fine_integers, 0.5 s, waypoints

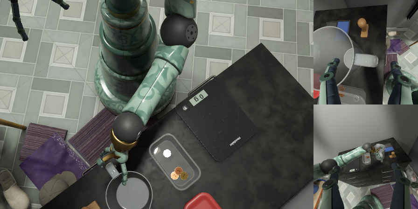R 333 -60 440, 58 67 -47, 65 -73 -22, 83, tips 0 -50 96, 0 49 97. L 572 76 141, 49 -21 -84, -66 -73 -20, 83, tips 0 49 96, 0 -49 96. Camera 613 188 978, -26 -2 -97, -13 99 1
33343,-5950,44048,-22046,-6823,-11831,8320,0,-4950,9645,0,4898,9687,57230,7605,14149,27777,-11618,8768,8320,0,4858,9621,0,-4898,9638

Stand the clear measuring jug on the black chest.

33311,-5883,44060,-22052,-6833,-11845,8320,0,-4950,9645,0,4898,9687,50867,9479,22588,27783,-11623,8743,8320,0,4880,9631,0,-4888,9690
